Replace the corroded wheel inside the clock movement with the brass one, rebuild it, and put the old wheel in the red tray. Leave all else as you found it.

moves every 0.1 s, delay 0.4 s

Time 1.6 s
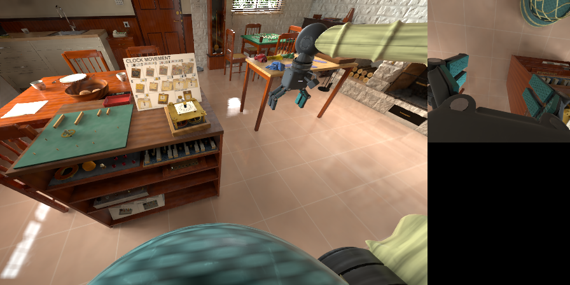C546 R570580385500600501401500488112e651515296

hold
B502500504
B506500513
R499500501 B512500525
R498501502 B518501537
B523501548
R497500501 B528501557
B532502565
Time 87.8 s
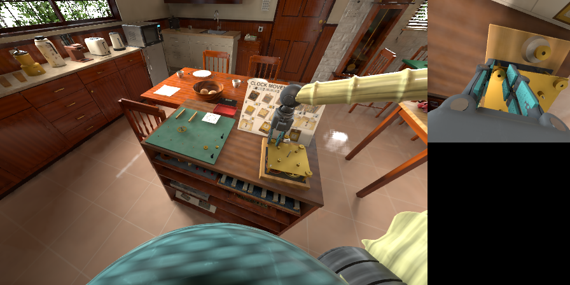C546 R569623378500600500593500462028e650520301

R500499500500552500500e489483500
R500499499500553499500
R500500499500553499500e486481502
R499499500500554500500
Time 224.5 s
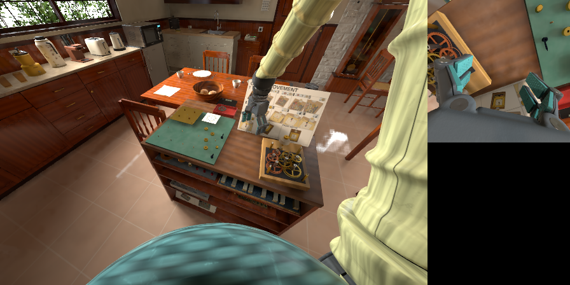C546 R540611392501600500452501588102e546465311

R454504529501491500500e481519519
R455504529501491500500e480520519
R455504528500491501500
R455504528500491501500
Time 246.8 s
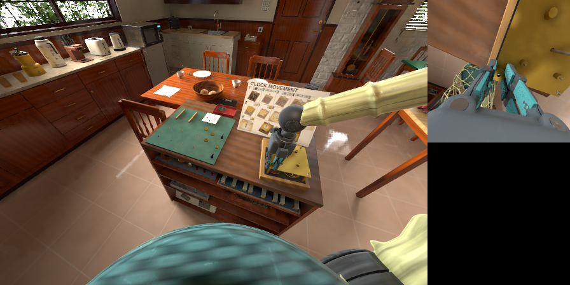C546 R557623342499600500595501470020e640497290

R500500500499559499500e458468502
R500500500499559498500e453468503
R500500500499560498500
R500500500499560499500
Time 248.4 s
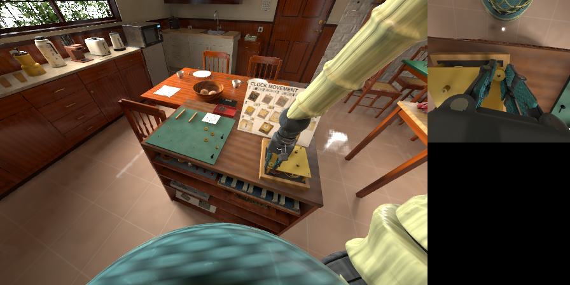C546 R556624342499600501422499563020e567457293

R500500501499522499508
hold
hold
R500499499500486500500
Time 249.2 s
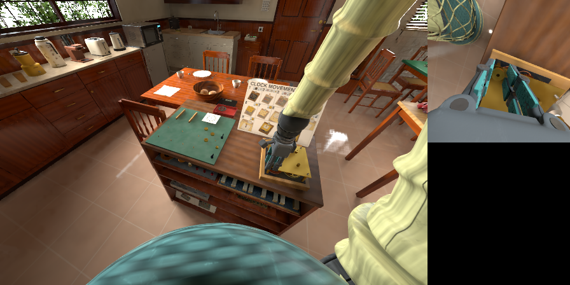C546 R557624342500600500520500598028e546456295

R499500500500442500500
R499500500500441501500
R500500499500441501500
R500500500501442501500
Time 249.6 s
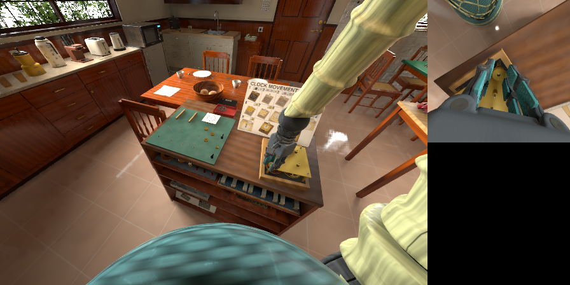C546 R557624342500600500451500587028e559456294

R499500500501441500500e548513497
R499500500500441500500
R500500500500441500500
R500500500500441500500
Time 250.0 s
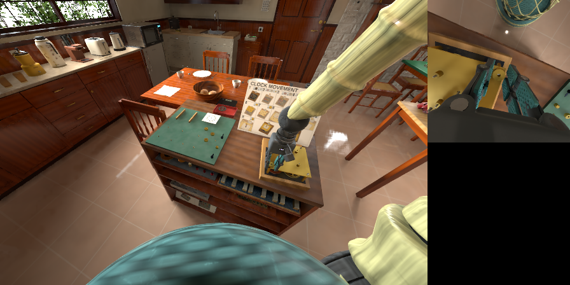C546 R557624342500600500401500516028e577459292

R499500499500441501500e555529498
R499500499500441501500e554533499
R500500500500441500500
R500500500500442500500e541532500
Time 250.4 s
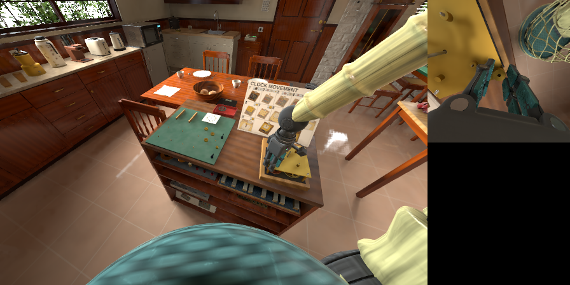C546 R557624342500600500426500433028e599466291

R499500500500443501500
R499500500500444501500e533531500
R500500500501445500500
R499500500500445500500e524526501
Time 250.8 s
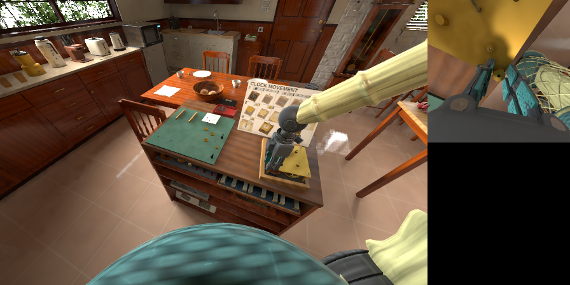C546 R556624342500600500506500400028e621479291

R498500499500446500500
R500500500500450501484
R500500500500469501500e512515500
hold
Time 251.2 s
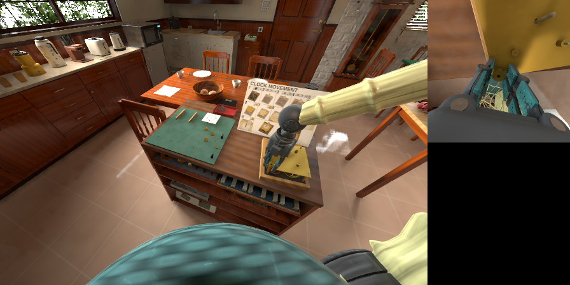C546 R556624342500600500579500439028e636492290

hold
hold
hold
R500500500500523500500
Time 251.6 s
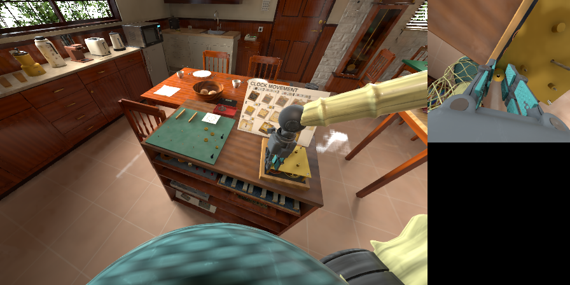C546 R556624342500600500600500502021e644501291

R500500500500545499500e484481500
R500500500500553499500
R500500500500554499500e477475500
R499500500500555499500
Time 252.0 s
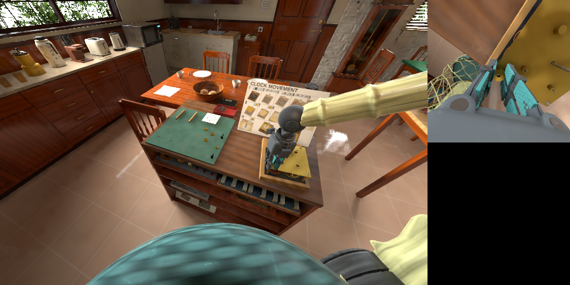C546 R556624342500600500600500499020e644501291

R499500500499555499500e470472501
R499500500499555499500
R500500500499555499500e462470502
R500500500499556499500e458469503
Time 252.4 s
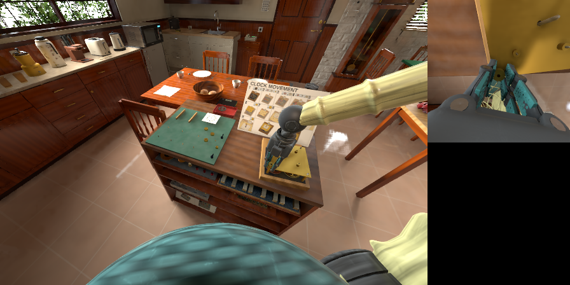C546 R557624342499600500569501428020e636492290

R500500500499558498500e453469504
R499500500499559498500
R500500500499559499500
R500500500499559499500e444475503
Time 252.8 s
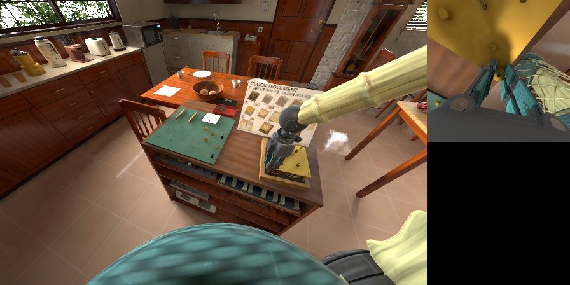C546 R557624342499600500493500400020e623480290

R500500500499560498500e444479504
R500500500499559498500
R500500500500559498500
R500500500500559498500
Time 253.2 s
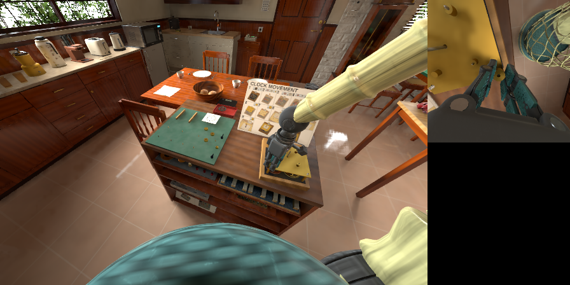C546 R557624342499600500418499443020e602467291

R500500500499559498500
R500500500499558498500e456494504
R500500500499558498500
R500500500499559499500
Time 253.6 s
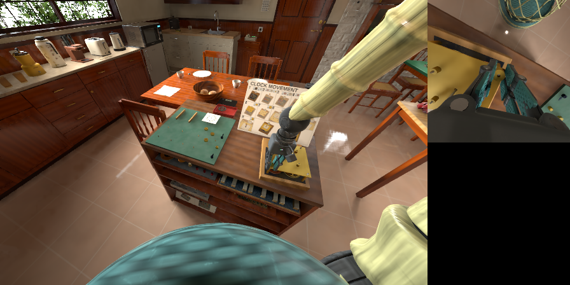C546 R556624342499600500404499529020e579459292

R500500501499559499500
R500500501499550498510
R500500501499526499508
R500500501499507499500
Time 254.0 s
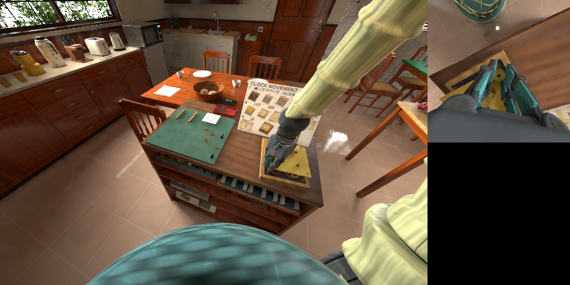C546 R556624342499600501463499593020e561456293

hold
R500499499500490500500
R499499499500467500500
R500500499500448500500e534500497
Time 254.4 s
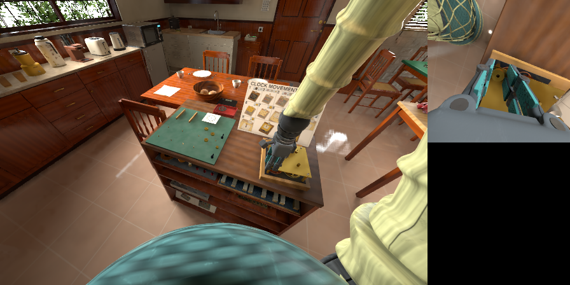C546 R557624342499600500520500598028e549456294

R500501500500442501500
R500500500500441501500
R500500500500441500500
R499500500500441500500
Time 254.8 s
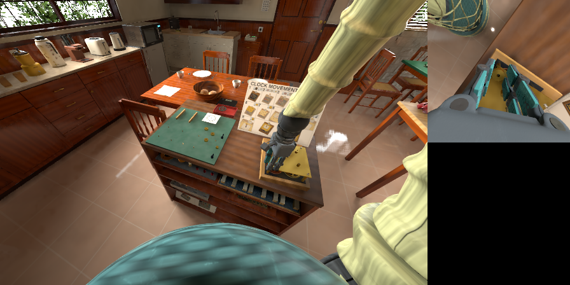C546 R557624342500600500487500599028e551456294

R499500500500442501500e545508497
R500500500500441501500
R501500499501441500500e551514497
R499500499501442500500
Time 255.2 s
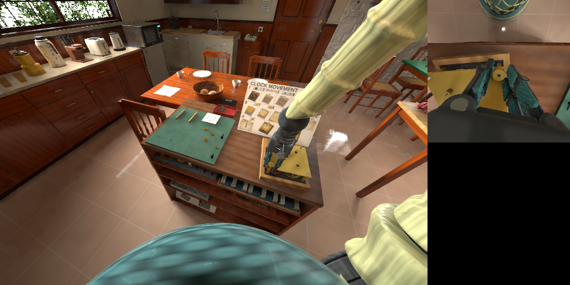C546 R557624342500600500414500552028e568457293

R499500500500441501500
R500500500500441500500
R500500500500441500500e552529498
R499500500500441500500
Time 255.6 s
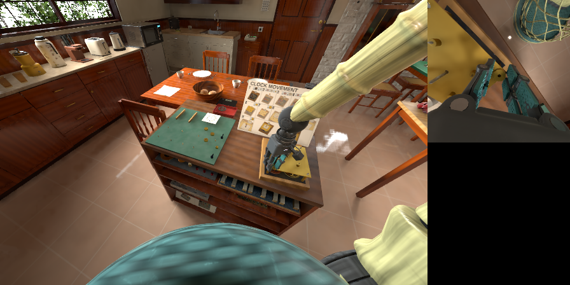C546 R557624342500600500406500465028e589462292

R499500500500443501500
R500500500500444501500e541531499
R499500500500446500500e536531500
R499500500500446500500
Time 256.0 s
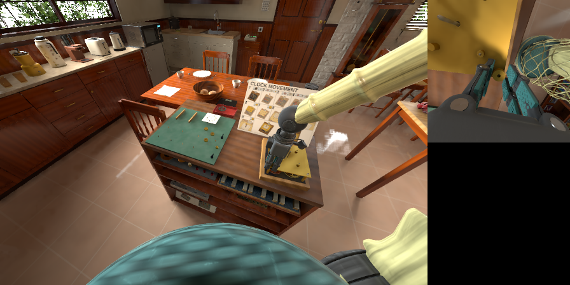C546 R557624342500600500469500405028e612473291

R499500499500446500500
R499500499500446501500e525526501
R499500500500447501500
R500501501500446500484e521525502
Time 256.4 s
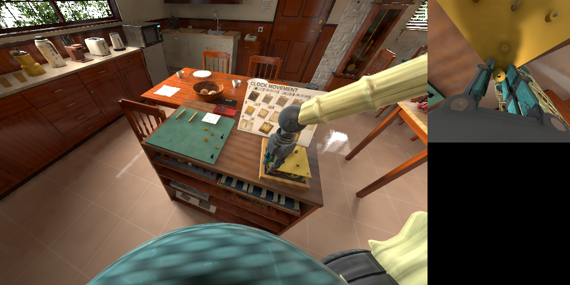C546 R556624342500600500550500413028e630486291

R500500500500460500500
R499500499500483500500
R500499500500496500500
hold
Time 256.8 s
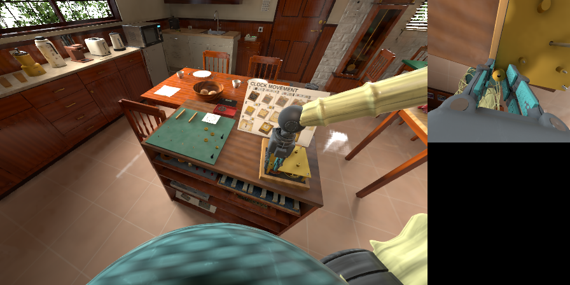C546 R556624342500600500597500477028e641497291

hold
R500499500500523500500
R500499500500546500500e484480499
R499500500500555499500e480476500
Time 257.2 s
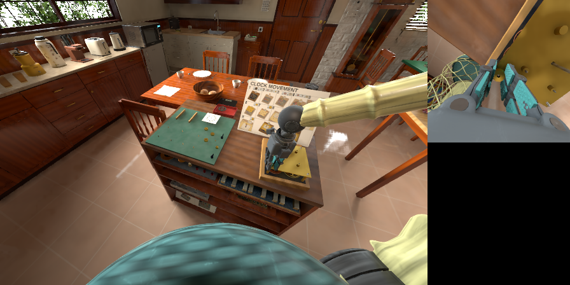C546 R557624342500600500600500504020e645502291

R499499500500555499500
R499499500500554499500e474473500
R499499500500554499500
R499499500499555499500e467471502
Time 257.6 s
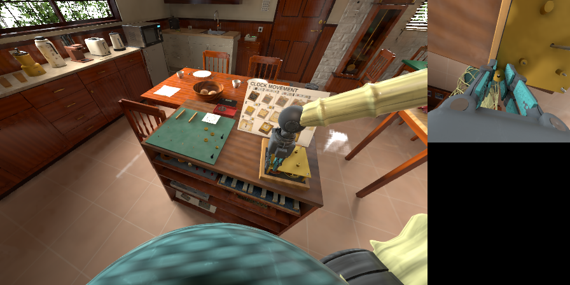C546 R557624342499600500592501461020e642499291

R499499500499556499500e464470502
R499499500499557499500
R499499500499558499500e453468502
R499499500499559498500e450470502
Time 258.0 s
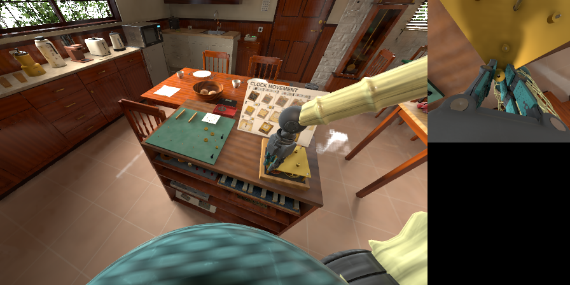C546 R556624342499600501534501406020e631487291

R499499500499559498500
R499499500499559499500
R500499500500560499500e444477503
R500499500499559498500
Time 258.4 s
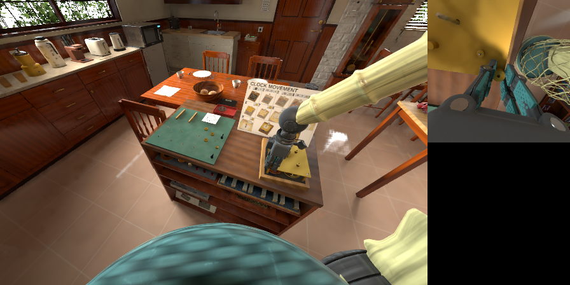C546 R557624342499600500451500413019e614474291

R500499500499559498500
R500499500500559498500
R500499500500559498500e453491503
R500499500499559498500
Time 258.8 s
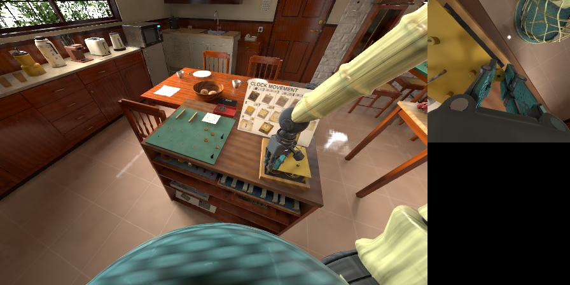C546 R557624342499600500401499485019e592463292

R500499500499559499500
R500499500499559498500
R500499500499558498500
R500499500499549499510
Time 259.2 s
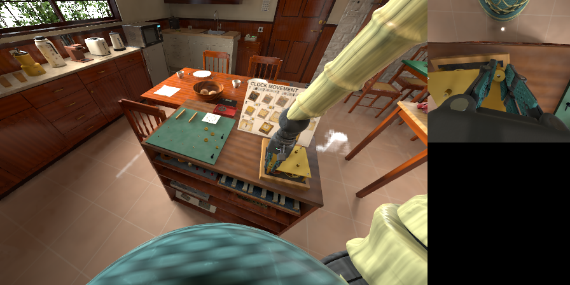C546 R557624342499600500427499568019e572458293

R500499500500527499509
hold
hold
R500500500499490500500
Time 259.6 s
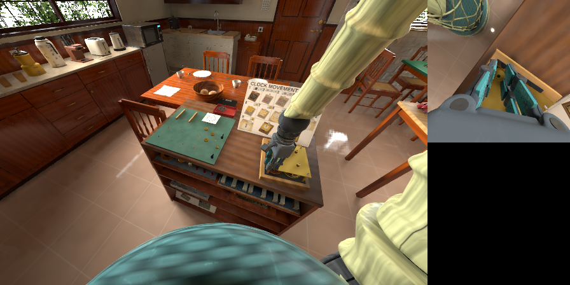C546 R557625342499600500505500600019e555457294

R500500500499467500500e521500499
R500500500500448500500
R500500499500442500500
R499500499500441500500e539503497
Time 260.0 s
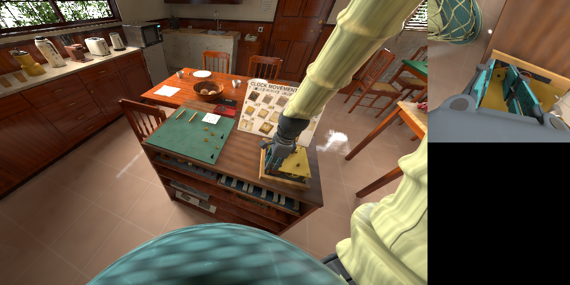C546 R557624342500600501518500598028e549456295

R499500500500441501500
R500500500500441501500
R501500500500442501500
R499500500500441500500
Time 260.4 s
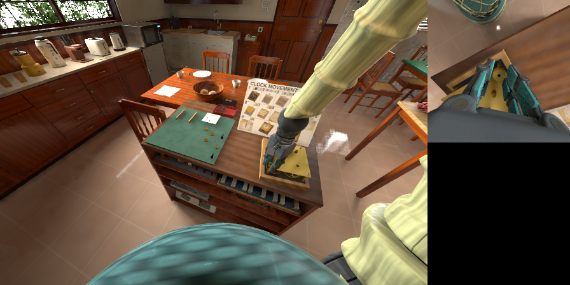C546 R556624342500600500446500584028e560457294

R499500500501441500500e550515497
R500500500500442501500
R500500500500441501500
R500500500500441500500
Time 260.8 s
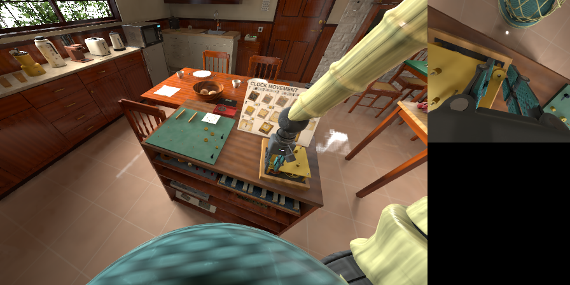C546 R557624342500600500400500509028e580460293

R499500499500442500500e550529498
R498500500500441501500
R500500500500442501500e545532499
R500500500500444500500
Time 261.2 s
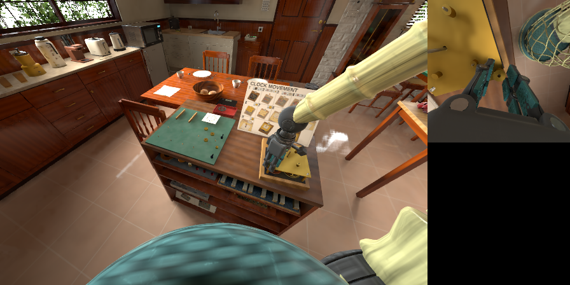C546 R556624342500600500431500428028e603468292

R499500500501445500500e533529500
R498500499500446501500
R500500499500446501500e527528500
R500501500500446500500
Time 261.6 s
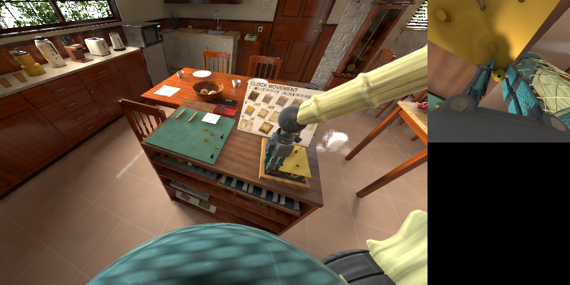C546 R556624342500600500511500401028e624481291

R499500500500447500500e520524501
R498499500500447501483
R500500500500460501500
R501500500500482500500
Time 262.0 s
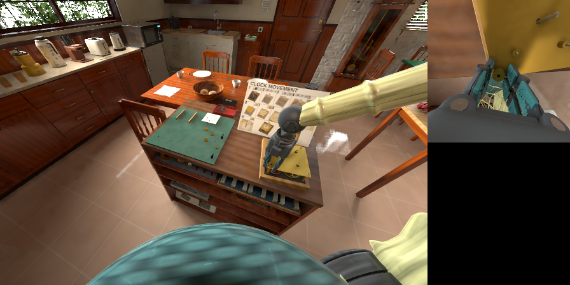C546 R556624342500600500581500441028e637493291

R499500500
hold
hold
R500500500500523499500e494493501
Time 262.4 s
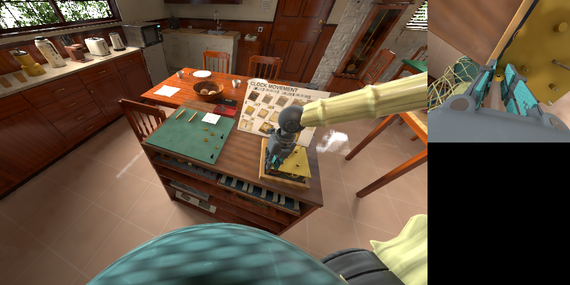C546 R556624342499600500600501502020e644502291

R500500500500545499500
R499500500500553499500e481477500
R499500500500554499500
R499500500500554499500e475473502
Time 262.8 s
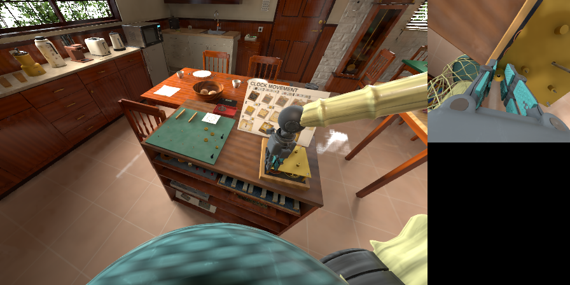C546 R556624342500600500600500499020e645502291

R499500500499554499500
R499500500499554499500e469472502
R499500500499553499500
R499500500499554499500e463471502
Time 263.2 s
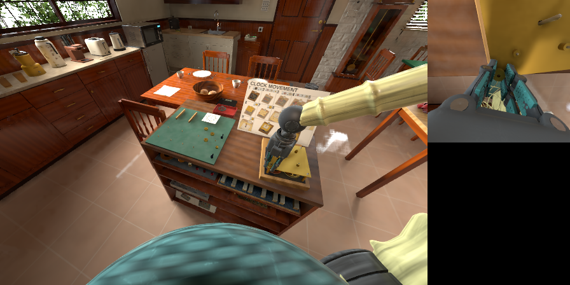C546 R556624342499600500569501428020e638494291

R499500500499554499500
R499500500499553499500e456472504
R499500500499553498500
R499500500499554499500e451476504
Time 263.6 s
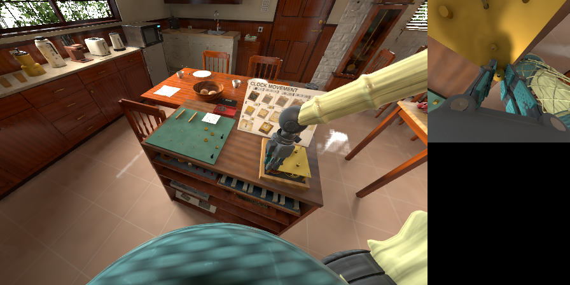C546 R556624342499600501495501400020e626482291

R499500500499554499500
R500500500499554499500
R500500500499553499500
R500500500499553499500e455488504
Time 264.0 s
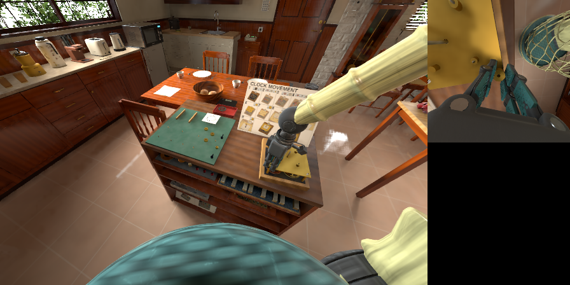C546 R556624342499600501424500435020e607470292

R500500500499554499500
R500500500499553499500
R500500500499553499500
R500500500499553498500e461495504
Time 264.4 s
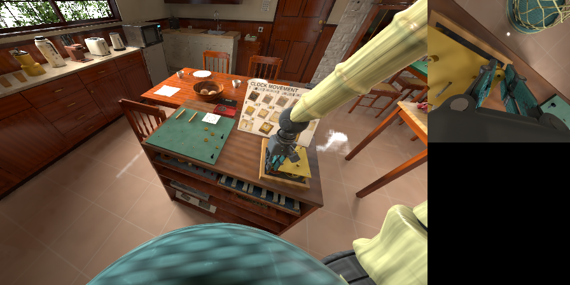C546 R557624342499600501401499510019e586461292

R500500500499553498500
R500500500499553499500
R500500500499551499500
R500500500499539499500
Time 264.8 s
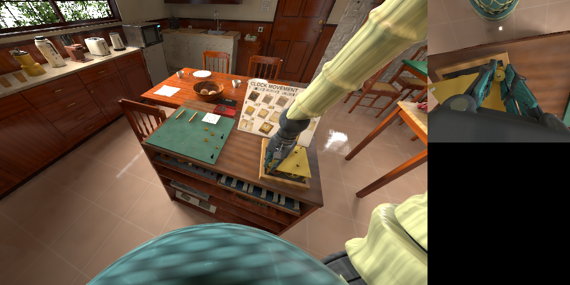C546 R557624342499600500439499579019e569458293

R500500500499525499500
R500500500499513499500
hold
hold
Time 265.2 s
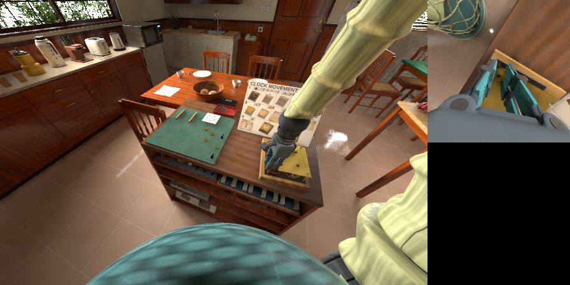C546 R557625342499600501511500599019e555456294

R500500500500500499510
hold
hold
hold
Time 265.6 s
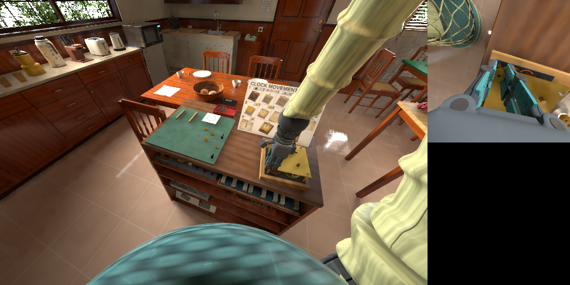C546 R557625342500600500527500596019e550457295

R500500500
hold
R500498500
R500489500500499500500
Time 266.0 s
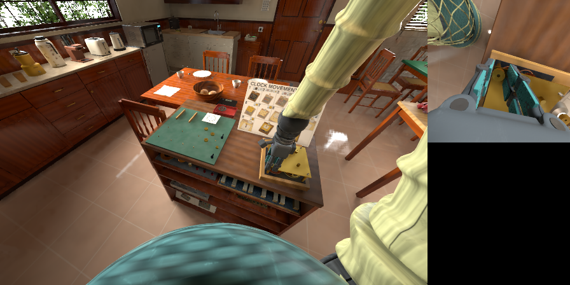C546 R557625342500600500527500596030e549457295

R498480500500497500500
R493475504500491500500
R487477510500484500506e506492480
R477489519500478501500e506499498
R467501527500474501500e500506516
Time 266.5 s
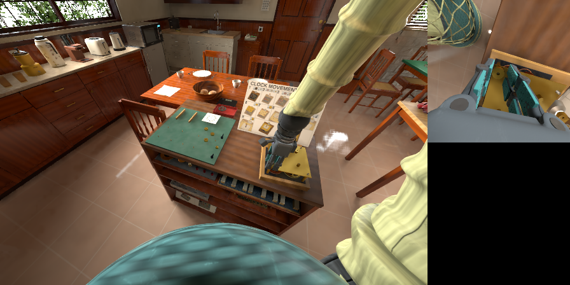C546 R557621342500600500526500597030e548456293

R461508531500472500500e497511526
R458508532500471500500e498513528
R459508532500471501500
R460508532500472501500
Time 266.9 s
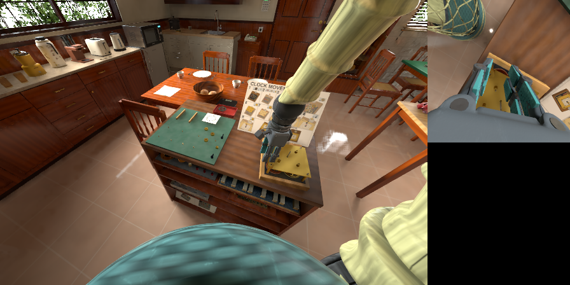C546 R549614348500600500500500600036e548453286

R460508532500472501500
R458508532500471501500
R458508532501471501500
R460509532501471501500
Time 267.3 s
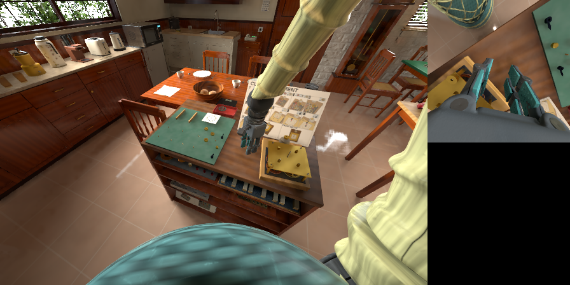C546 R531618362500600500458500591036e547458298

R459508532500471501500e501522532
R459508532500472501500e501523532
R460508531501472501500e498524531
R461508530501472501500e497525529
